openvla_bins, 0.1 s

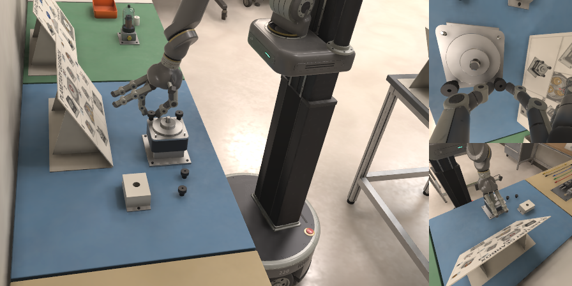R -205 -109 1639, -38 77 51, -89 -16 -42, 22, tips 0 -25 177, 30 126 155, 0 20 182, -30 126 156. Base. Camera 1044, 12 -79 -59

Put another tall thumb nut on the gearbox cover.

128 128 128 127 130 129 31 128 130 127 128 128 128 128 128 128 128 128 128 128 128 128
